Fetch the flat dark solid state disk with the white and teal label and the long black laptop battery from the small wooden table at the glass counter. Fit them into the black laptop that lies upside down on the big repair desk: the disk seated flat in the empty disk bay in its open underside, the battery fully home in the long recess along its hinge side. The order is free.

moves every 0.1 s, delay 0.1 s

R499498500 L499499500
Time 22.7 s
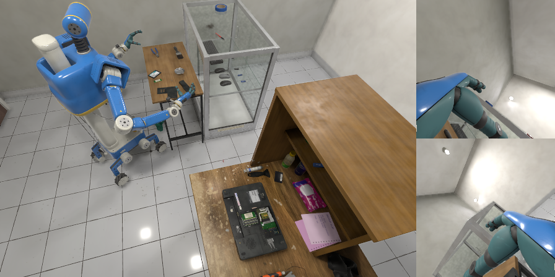C554 R462738538486483598599488512096t515488623i521606624m504606625e381732442 L363715659599484495502543410096t515512623i521394624m504394625e255774603

B497498500
B489492500
L498498499 B477485500
B466478500
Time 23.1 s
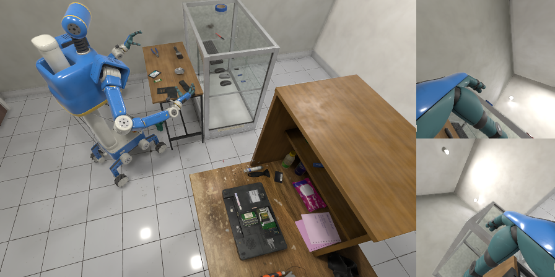C554 R462738536486484598599488512096t515488623i521606624m504606625e381732440 L363716657599484495502542409096t515512623i521394624m504394625e254774601

B458472500
B452468500
B449466500
B448466500
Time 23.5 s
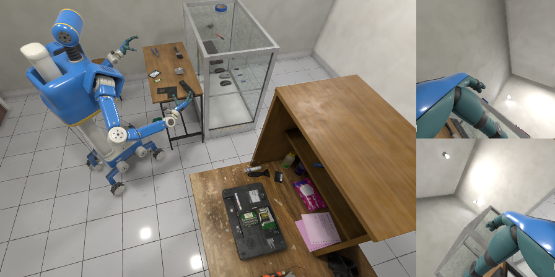C554 R460738516486483598599488512096t515488623i521606624m504606625e378732419 L360715637599484495502543410096t515512623i521394624m504394625e252774580

B450467500
B453470500
B461475500
B471481500
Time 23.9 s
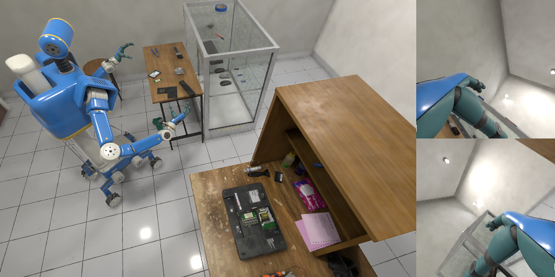C554 R457738487486483598599488512096t515488623i521606624m504606625e375732394 L357715608599484495502543410096t515512623i521394624m504394625e249774555

B482487500
hold
hold
hold
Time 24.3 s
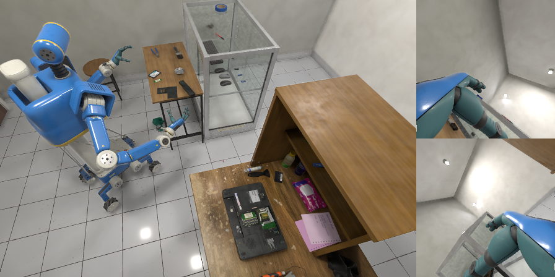C554 R456738479486483598599488512096t515488623i521606624m504606625e374732383 L356715600599484495502543410096t515512623i521394624m504394625e248774544

hold
hold
hold
hold
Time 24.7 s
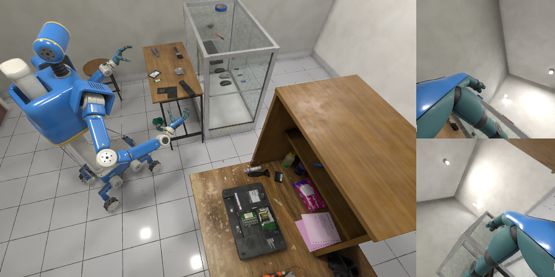C554 R456738480486483598599488512096t515488623i521606624m504606625e374732384 L356715601599484495502543410096t515512623i521394624m504394625e248774545

hold
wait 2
Lm500501500
Li498500500m500515500
Li496500500m500547485
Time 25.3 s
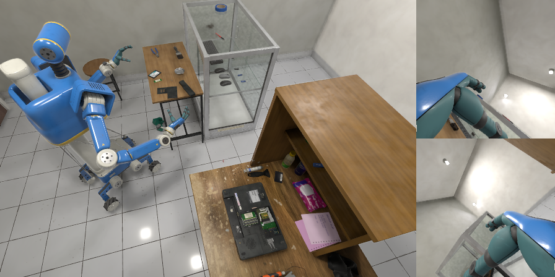C554 R456738479486483598599488512096t515488623i521606624m504606625e374732384 L356715601599484495502543410096t515512623i521394624m504394625e248774544

Li495500500m501555465
Lm502541453
Li498500500m502517465
hold
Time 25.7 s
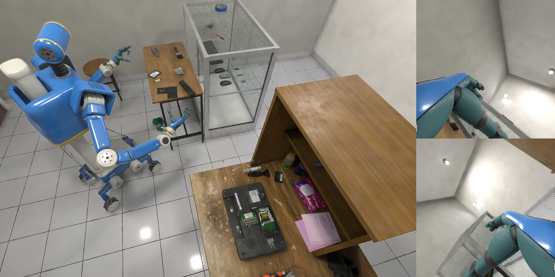C554 R456738479486483598599488512096t515488623i521606624m504606625e374732384 L356715601599484495502543410073t515512623i516395624m505452592e248774544

hold
Lm500500498
Rm500499500
Ri498500500m500485500
Ri496500500m500453485
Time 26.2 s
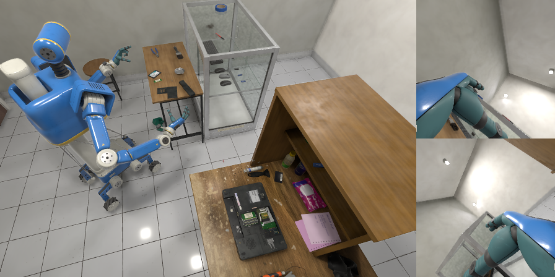C554 R456738479486483598599488512096t515488623i521606624m504606625e374732384 L356715601599484495502543410072t515512623i516395624m506456574e248774544

Ri495500500m501445465
Rm502459453
Ri498500500m502483465
hold
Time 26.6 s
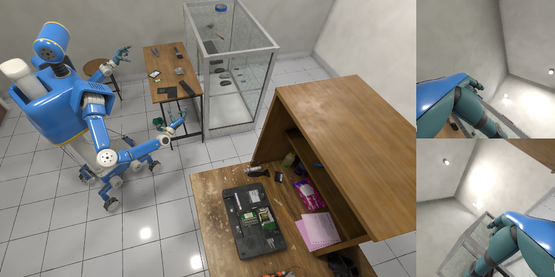C554 R456738479486483598599488512073t515488623i516605624m505548592e374732384 L356715601599484495502543410072t515512623i516395624m506456574e248774544

hold
Rm500500498
R499498502499500500500t500511501i500489501m500500499 L499499500t500495501i500504501
R499499504497500499500 L499500501499499501500
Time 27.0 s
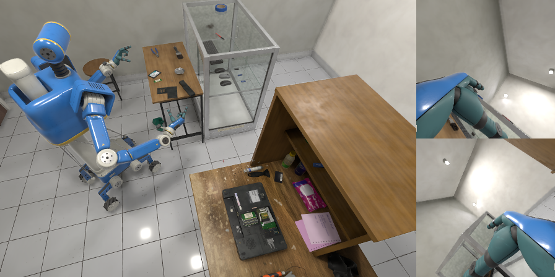C554 R456738479486483598599488512071t515488623i516605624m506544575e374732384 L356715601599484495502543410072t515512623i516395624m506456574e248774544

R499499509494500498500t500514501i500486501 L500502502498497502500t500493501i500505501
R498500516490500496500t500505501i500495501 L501504502497496502500t500494502i500507502
R498500522486499495500t500517501i500483501m500500498 L503506503495494503500t500484503i500517503m500500498
R499501526483499495500t500503500i500497500m500500499 L504508504494493505500t500494501i500507501m500500499
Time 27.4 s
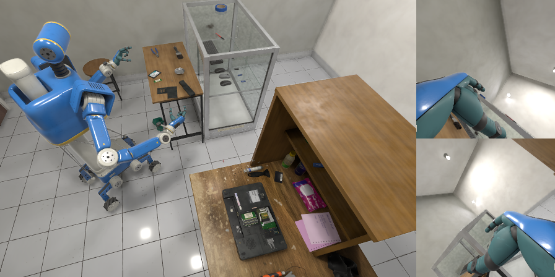C554 R456738482486489598598487512051t515501625i516591625m506544574e376731383 L357716601599486498504541409063t515506624i516400625m506456574e250775542

R499501529482499494500t501515499i501486499m500500498 L505510504493492506500t500484501i500515501m500500498
R498501530482500494500t500496499i500506499m500500501 L505511505492491507500t501475499i501524499m500500497
R498501530481500494500 L505511505492490507500t501473498i501526498m500500497e524504481
R499501529481499494500 L506511505492490507500t499517498i499481498m500500503e521502487
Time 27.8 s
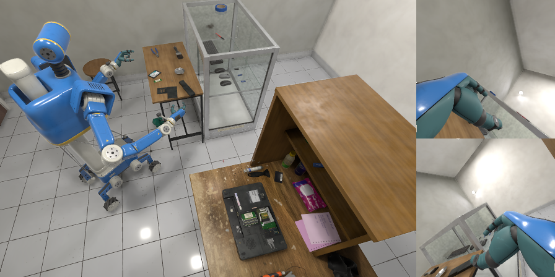C554 R456741495485517597597482518033t516513625i516580626m506544573e385724384 L359721604599495511512532406032t515486627i516422628m506456572e258777535

R499501530481499494500 L506511506493491506500t499528498m500500502e519501492
R498501531481499494500 L506511506493491506500m500500502e518501496
R497501531481499493500 L506511506492491507500m500500501e517500499
R498501531482499493500 L505510506492490507500e517499502
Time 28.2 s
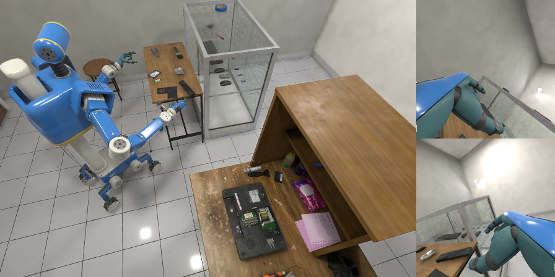C554 R455743507487544589595479524044t515506624i516588625m506544574e398712389 L362727607597506524522523405055t515500625i515405626m506456573e266778531

R498501531482500494500 L506510505492490506500e516498504
R498501531482500494500 L506510505493491506500e515498507
R499501529482500494500e530471533 L506510506493491506500e515497510
R499501528482500494500e525490531 L505510507493491506500e515497512
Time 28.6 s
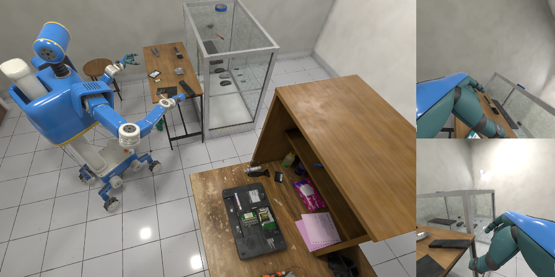C554 R455745520491566575592477531045t515506624i516588625m506544574e411698400 L365732610592518536533515407059t515503624i515403626m506456574e273777533

R499501528482500494500e522509530 L506510506492491506500e515496514
R498502530482499494500 L506510505492491507500e515495516
R497502532482499494500 L507510505492491507500e516494518
R497502533481499494500 L507510506493491507500e517494519
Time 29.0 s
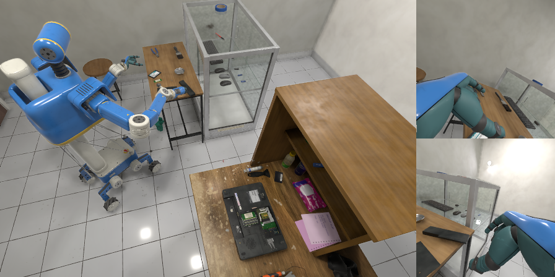C554 R455748530498583555590478537045t515506624i516588625m506544574e421699413 L367737613584530545544509411059t515503624i515403626m506456574e279776538

R497502533481499494500 L506511507493491507500e517493520
R497502533481499494500 L506511507492491507500e517491520
R497502532482499494500 L506510507492491506500e518489520
R498503532482499493500 L507510506492490506500e518489521
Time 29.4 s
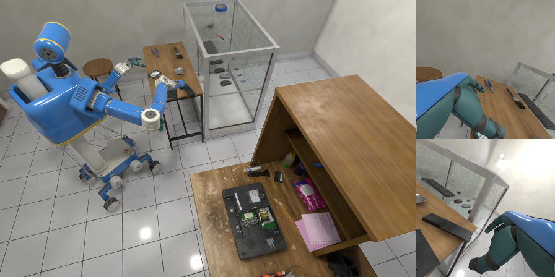C554 R455750543505595531588481544045t515506624i516588625m506544574e429708433 L370743616574543551555504417059t515503624i515403626m506456574e285773546

R498503532481500493500 L507511506492490507500e519488521
R498503532481500493500 L507510506492491507500e519486520
R497504532482499494500 L507510507492491507500e519486517
R497504532482499494500 L506510507492491506500e522486511
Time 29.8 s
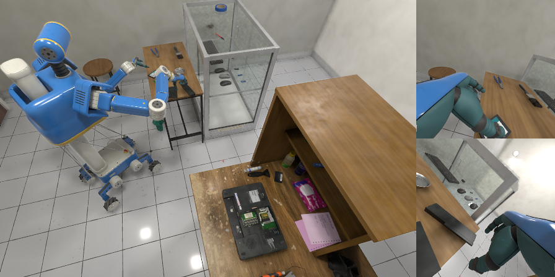C554 R454753555514599504586486549045t515506624i516588625m506544574e432712457 L373748619562556555566501425059t515503624i515403626m506456574e292768555

R498504532482500494500 L507510506492491506500
R498505532482500493500 L507511506492491507500
R497505532482499493500 L507511507492491507500
R497505532481499493500 L507510507493491506500e521483510
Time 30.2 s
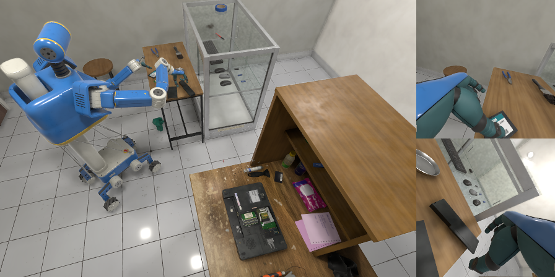C554 R454755568523595479585492553045t515506624i516588625m506544574e428711481 L376754622549567556576499434059t515503624i515403626m506456574e302762558

R498505530482499494500 L505509506493491505500e517482515
R497504528484499495500 L504507505494493505500
R498503522488499495500 L503505504495495504500
R498501514492500496500 L502502502497497502500
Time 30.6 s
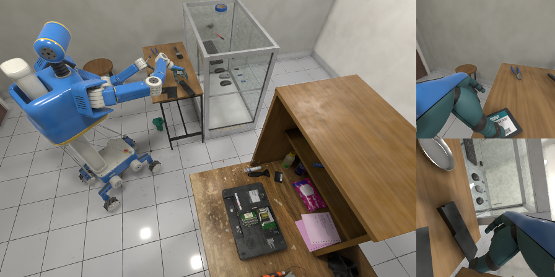C554 R453758580531584456583499555045t515506624i516588625m506544574e417709504 L378759624536576554583500444059t515503624i515403626m506456574e309756562

R499500507495500498500 L501501500499498501500e503493507
Le500494509
R500499501
L499499500499500500500
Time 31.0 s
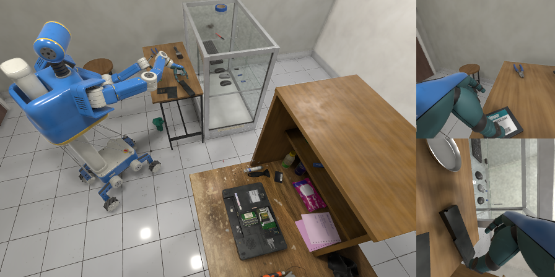C554 R453758584534579448583501555045t515506624i516588625m506544574e411708512 L379760625533578553585500447059t515503624i515403626m506456574e311753564

R499499499
hold
hold
hold
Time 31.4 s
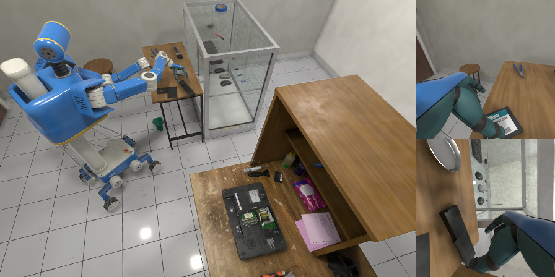C554 R453758584534579449583500556045t515506624i516588625m506544574e411708512 L379760625532579552585500447059t515503624i515403626m506456574e311753564

hold
L499498499
R498497499 L498497499
hold
R499497499
hold
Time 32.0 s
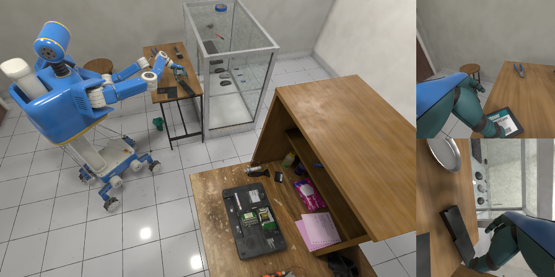C554 R453758584534579449583500556045t515506624i516588625m506544574e411708512 L379760625533579552585500447059t515503624i515403626m506456574e311753564

hold
R500502499 L501501501
R502506498 L503506502
R505513497500500499500 L506513503
R507518497 L509518505
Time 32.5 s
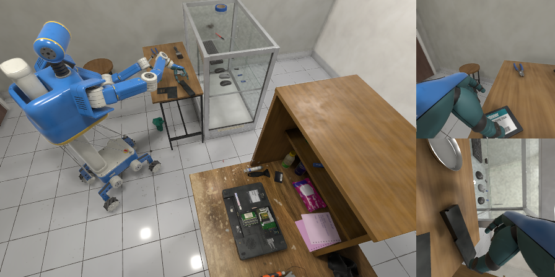C554 R454760584534579449583500556045t515506624i516588625m506544574e411709511 L380762626532579552585500447059t515503624i515403626m506456574e311753564

R508521498 L510520506
R508520498 L509520506
R505517498 L506517504
R502513498500500500500 L503514502e502498502
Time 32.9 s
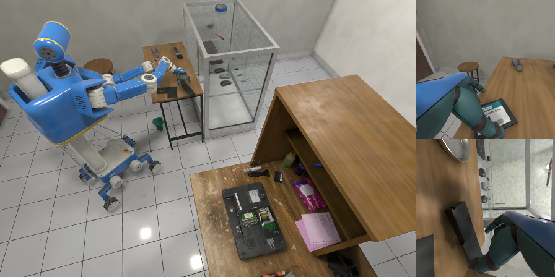C554 R458769583534579449583500555045t515506624i516588625m506544574e409713512 L384771628532579552585500448059t515503624i515403626m506456574e313752563

R500512498 L501513501e500499504
R500512499 L500512501e499499504
R499511500 L500511500e499499504
R499507499 L499508500e499498504
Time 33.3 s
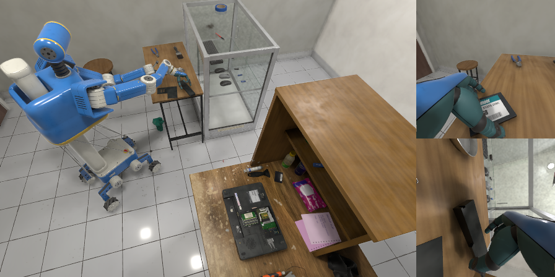C554 R458774583534579449583500555045t515506624i516588625m506544574e407716513 L385776629532579552585500448059t515503624i515403626m506456574e313751564

R499503499 Le499499503
L499500499
hold
Li500500499
hold
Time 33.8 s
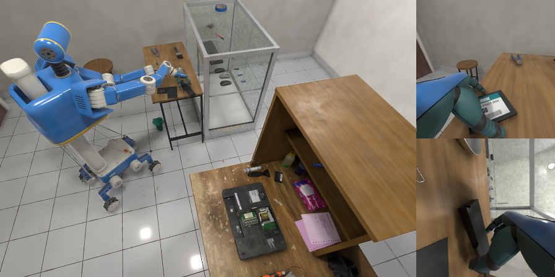C554 R458777583534579449583500555045t515506624i516588625m506544574e406717514 L385778629533579552585500447059t516504624i515403626m506456574e313751565

Rt500505500i500495500 Lt499494500i500504499
Li500506500
Rt500505500i500495500 Lt499493500i500507500
Rt500504500i500495500 Lt499493500i500508500
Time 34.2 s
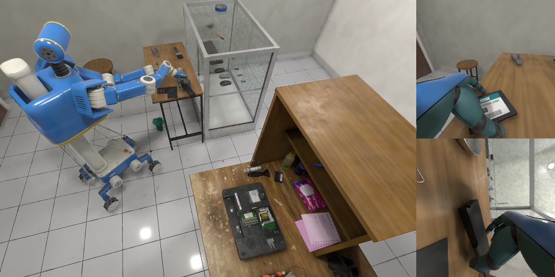C554 R458777583534579449583500555040t515509624i516584625m506544574e406717514 L385778629533579552585500447055t516501624i515406625m506456574e313751565

Rt500504500i500495500 Lt499493500i500508500
Ri500495500 Lt499493500i500508500
Rt500503500i499495500 Lt499494500i499507500
Rt500503500i500501500 Lt499493501i500508501
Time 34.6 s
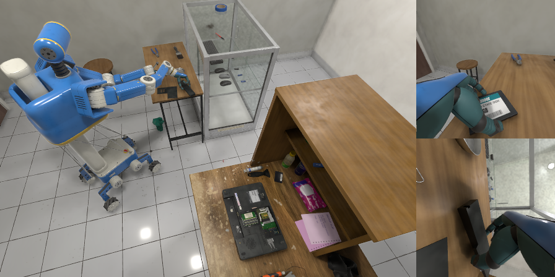C554 R458777583534579449583500555032t515514624i516579625m506544574e406717514 L385778629533579552585500447045t516495624i516413625m506456574e313751565

Rt500501500i500499500 Lt500478499i501521499m500500498
Rt501513498i501486498m500500499 Lt501465495i502534494m500500497
Rt502527494i503472493m500500497 Lt501461492i503538491m500500497
Rt503536490i504464489 L499502500500500501500t501465493i503535492m500500497
Rm500500497 Lt500468493i503531492m500500497
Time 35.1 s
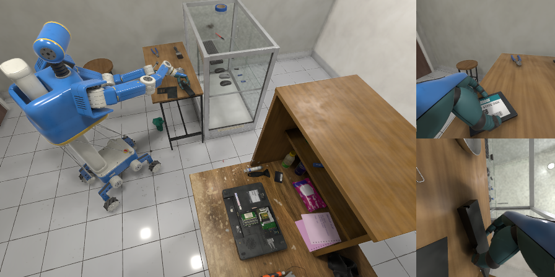C554 R458777583534579449583500555029t515516624i515577625m506544573e406717514 L385777629533578553585500447033t518487625i516421625m506456571e313751565

Rt503537489i505464488m500500497 Lt500467492i503532491m500500497
Rm500500497 Lt500466491i503533490m500500497
Rm500500497 Li503534490m500500497
hold
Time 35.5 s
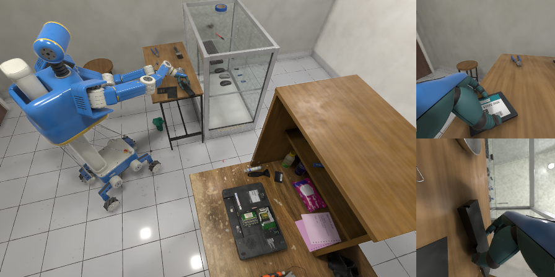C554 R458776583534579449583500555028t515517624i516576625m506544569e406717514 L385777629532578553585500447033t518486625i517421625m506456567e313751565

Rm500500497 Lm500500497
hold
Rm500500497
R500500501 Lm500499499
hold
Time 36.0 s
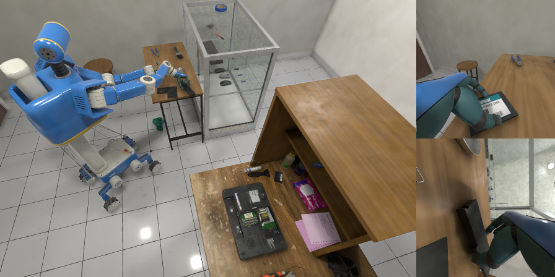C554 R458776583534579449583500555028t515516624i517576625m506544565e406717514 L385777629532578553585500448033t519486625i517421625m506456564e313751565

Rm500501499
hold
hold
R500497500 L499500501
R500494500 L499497501
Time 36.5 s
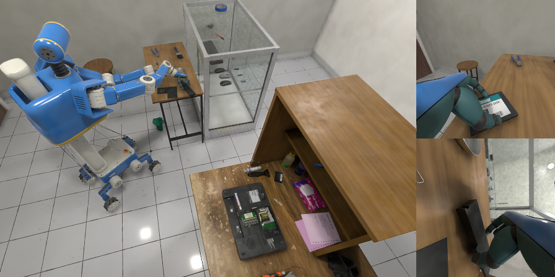C554 R458776583534579449583500555029t515516624i517576625m506545563e405717514 L385777629532579553585500448033t519486625i517422625m506455563e313751565

R500491500 L499494501
R499488500 L499490500
R498482499 L499483499
R498475498 L498476499
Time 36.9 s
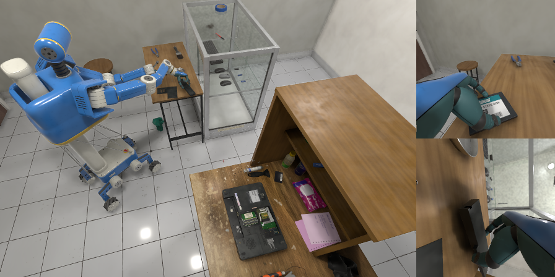C554 R458774583534579449583500556029t515517624i517576625m506545563e406716514 L385775629532579552585501447033t516486625i517421625m506455563e313751565

R497468497500498500500 L497468498500502499500
R496464495500495500500e518483486 L495464496500504500500
R493467490500490500500e525484474 L488466493500510500500
R490474485500485500500 L483472490500516500500
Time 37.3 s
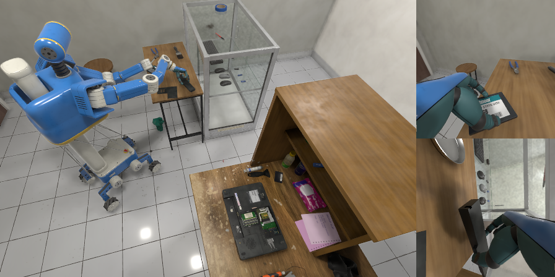C554 R458762582537579451580500560029t515517624i517576625m506545563e412711509 L384763628534579551583500444033t516486625i517421625m506455563e312750567

R487484481500481500500t505537489 L479480488500519500500e465517510
R486488481500480500500 L479485488501520500500e463515510
R486492481500480500500 L479488488501521500500
R487493482500481500500 L479490488500520500500
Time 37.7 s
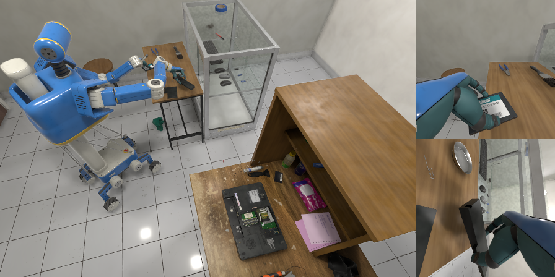C554 R454756575549579462562500579029t517516625i517576625m506545563e424708493 L376756623547579540564501423033t516486625i517421625m506455563e299756571

R488493481500480500500 L479489489499520500500
R488492481500480500500 L479489489500520500500
R487493481500480500500 L479489489500520499500
R487493482500480500500 L479490488500520500500e465504505
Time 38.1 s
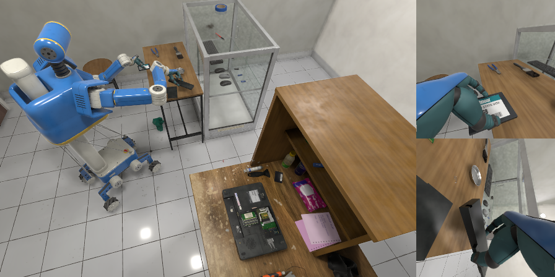C554 R449754568558579478537499593029t517517625i517576625m506545563e430706477 L369752617556579525540501408033t516486625i517421625m506455563e285761572

R488493481500480500500 L479490489500520500500e466501506
R488493481500481500500 L480490489500520500500e467500505
R488494481499481500500 L480489489499520500500e468500504
R489493482499480500500 L480489489499520500500
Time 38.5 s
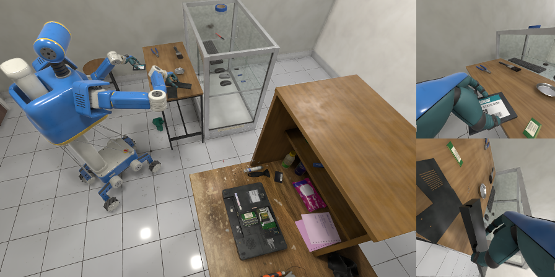C554 R445752561562578495509499600029t517517625i517576625m506545563e433702461 L361748612561579508512501401033t516486625i517421625m506455563e270762574

R489493481500480500500 L480489489500521500500
R489493481500480500500t502537488 L481489489500521499500
R489494481500480501500 L481489489500520499500
R489493481500481501500 L481490489500519500500
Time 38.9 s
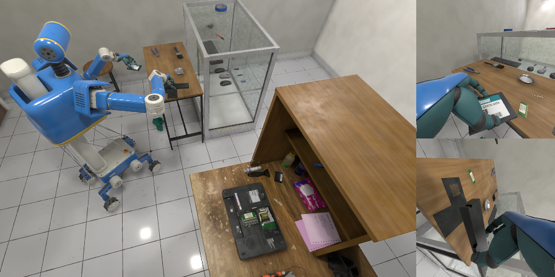C554 R441750554561578512480500598029t517517624i517576625m506545563e433696447 L353744607561579489482500402033t516486625i517421625m506455563e258761575

R489493481500480500500 L482490489500519500500
R489493481500480500500 L484491490500517500500
R490493482500480500500 L488493493500512500500
R490493482500480500500 L492496496499508500500
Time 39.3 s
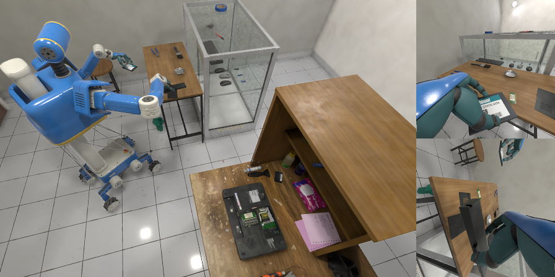C554 R436748547554579529453500588028t517517624i517576625m506545563e430688435 L347741602556579475458501409033t516486625i517421625m506455563e248758575

R490494482500481500500 L496497498
R491494483500482500500
R491494483500481500500
R490493482500480500500
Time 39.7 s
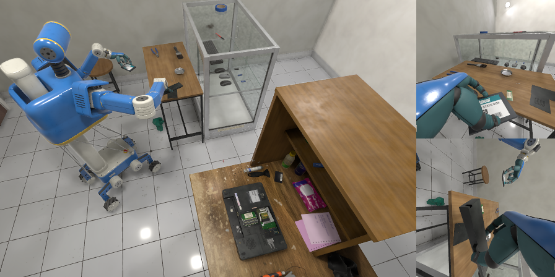C554 R433747540545579543431500573028t517517624i517576625m506545563e427681427 L345740601555579471453500412033t516486625i517421625m506455563e246757576

R490493482500479500500
R489493482500479500500
R489493483500479500500
R490493483500480500500
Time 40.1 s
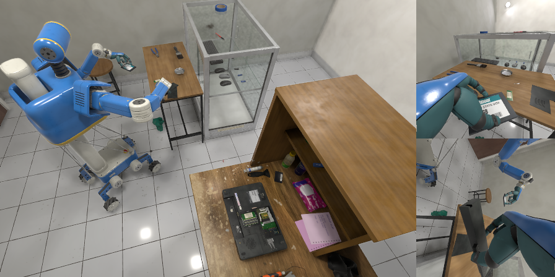C554 R429745533530579553413500550028t517517624i517576625m506545563e424680421 L346740601555579471454500411033t516486625i517421625m506455563e246757576

R490493483500480500500t501536489
R490493482500480500500e499497500
R490494483500480500500
R491493483500480500500
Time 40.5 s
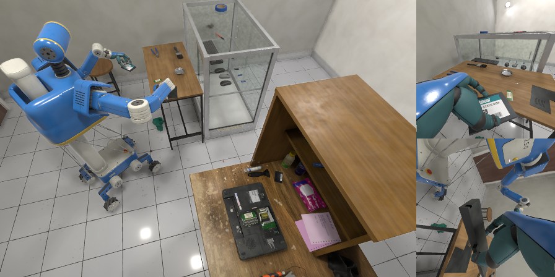C554 R425743527514579560403500523028t517517624i517576625m506545563e423680420 L346740601555579471454500411033t516486625i517421625m506455563e246757576

R491494484500481500500
R491494485500483500500
R493495489500487499500
R495496493500491499500
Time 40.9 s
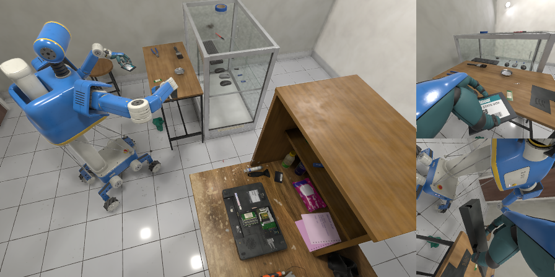C554 R421741520498579562400499497028t517517624i517576625m506545563e423680420 L346740601555579471454500411033t516486625i517421625m506455563e246757576

R497497496500495500500
hold
hold
hold
hold
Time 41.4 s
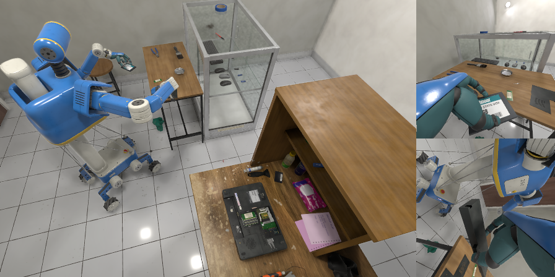C554 R420741519494579562400500491028t517517624i517576625m506545563e423680420 L346740601555579471454500411033t516486625i517421625m506455563e246757576

hold
R498497499
hold
R498497499
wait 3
B500497499
B500492496
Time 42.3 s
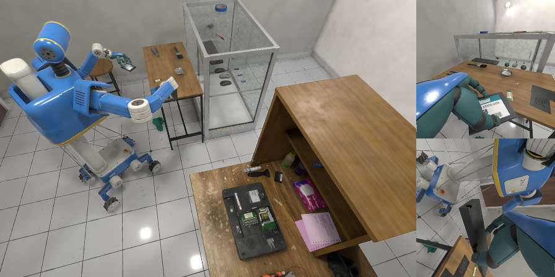C554 R420741519494579562400500491028t517517624i517576625m506545563e423680420 L346740601555579471454500411033t516486625i517421625m506455563e246757576

B499485492
B498478488
B498471485
B497465482
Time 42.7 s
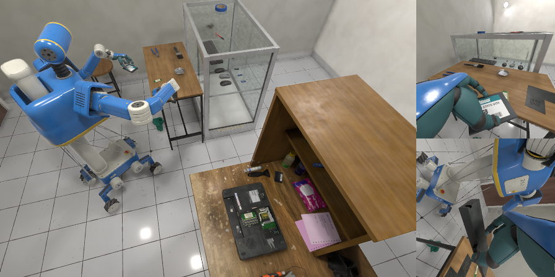C554 R424740513496579561400500493028t516517624i517576625m506545563e426680413 L352741597554578470452499412033t516486625i517421625m506455563e253757573

L501497497501500500500 B497459479
R500498498 B496454475
B496448472
B495444470
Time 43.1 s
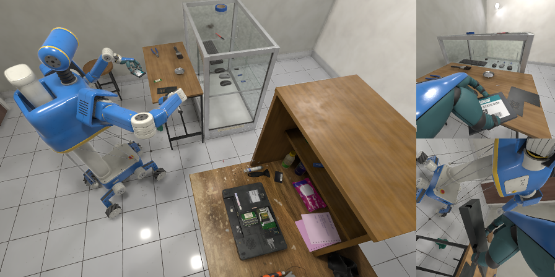C554 R439740492499579562400500499028t516517624i517576625m506545563e434680393 L372740580552579467446500416033t516486625i517421625m506455563e271757563

B495439468
B494435466
L500498498 B494432464
B493430462
